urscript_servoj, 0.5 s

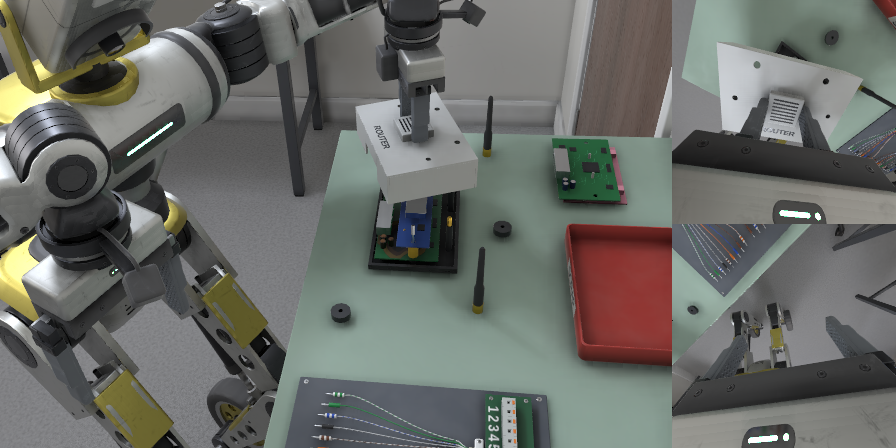R joints 131 60 -96 124 -56 103 -113, 301 -221 212, 0 0 -100, 0 -100 0, 110. L joints 98 70 -68 127 -69 111 -72, 312 271 163, 0 0 -100, 72 -69 0, 43. Torso joints 284. Base. Camera 733 -459 725, -46 60 -66, 82 56 -7
servoj([2.2880, 1.0481, -1.6702, 2.1617, -0.9745, 1.7980, -1.9755]) # right
rq_move(0) # right
servoj([1.7082, 1.2240, -1.1929, 2.2136, -1.2124, 1.9348, -1.2647]) # left
rq_move(155) # left
set_torso([0.284])
set_base([0.000, 0.000, 0.0000])

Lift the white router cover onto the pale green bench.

servoj([1.6791, 1.6367, -1.1606, 2.3330, -1.2066, 1.9400, -0.6097]) # left
rq_move(177) # left
set_base([0.000, 0.000, -0.0004])
